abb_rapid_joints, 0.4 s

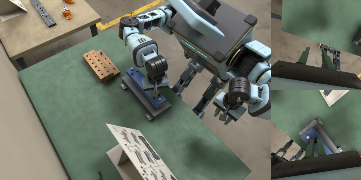R joints 136 4 -86 80 -76 98 -162, 492 43 149, -1 0 -100, 86 -52 0, 11. L joints 145 73 -85 126 112 -108 57, 371 333 173, 0 1 -100, 0 -100 -1, 42. Torso joints 341. Base. Camera 916 437 1028, -35 -44 -82, -76 65 -3
T_ROB_R: MoveAbsJ [136.3,4.2,-85.9,80.1,-76.1,97.6,-161.6], vmax, fine, tool0;
T_ROB_R: g_MoveTo 11.3;
T_ROB_L: MoveAbsJ [144.9,72.6,-84.6,126.3,112.3,-107.9,57.3], vmax, fine, tool0;
T_ROB_L: g_MoveTo 42.2;
Set_torso [341.5];
Set_base [0.0,0.0,0.0];

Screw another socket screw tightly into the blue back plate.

T_ROB_R: MoveAbsJ [135.3,4.7,-86.4,81.4,-76.8,96.6,-160.9], vmax, fine, tool0;
T_ROB_R: g_MoveTo 0.0;
